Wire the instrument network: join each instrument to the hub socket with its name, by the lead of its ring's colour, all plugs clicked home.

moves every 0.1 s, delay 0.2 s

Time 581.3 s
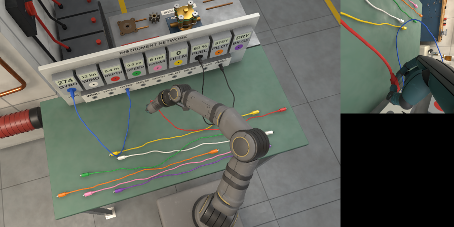C568 R480768372485581557417521448004t514526591i516547593m505537553e553692305

R508519525507515494500
R505514516505511495500
R502509508504506497500
R501504503502503499500
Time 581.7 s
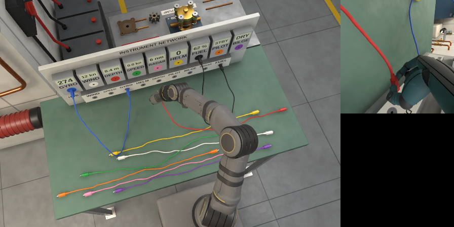C568 R485774384504577564410531468004t514526591i516547593m505537553e546693308

Rt501508496m500501499
R500501500
hold
hold
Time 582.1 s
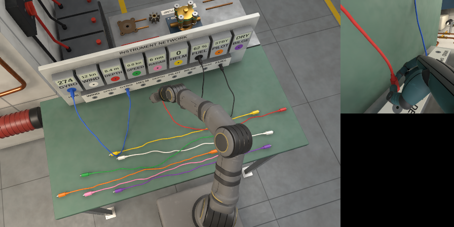C568 R486776386509575566410534474004t514526591i516547593m505538553e543692308

R502500505499500499500i501492496
R503498510498499499500t501509496
R504497516497499499500
R503497518497499499500
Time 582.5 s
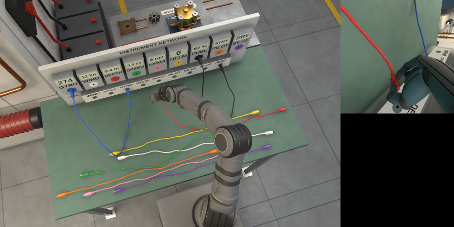C568 R486776387510575566410534474004t514526591i517547593m505538552e543693308

R501498517497499499500
R500499514
R500500509t501508497i500493496
hold
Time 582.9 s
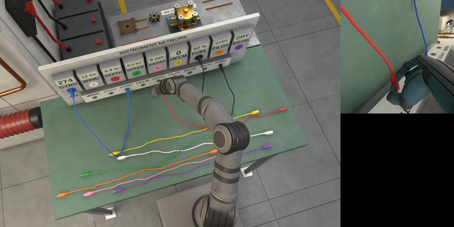C568 R487775392510577563410535472004t514526591i517547593m505538552e542696311

Rt501507497
hold
Ri501494497
hold
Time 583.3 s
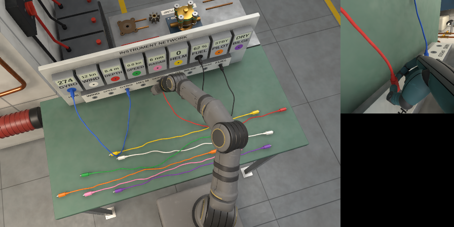C568 R487775394510577563411535472004t514526591i516547593m505538552e541698313

R500501501m500499501
R499501502
R498501503
R497501504
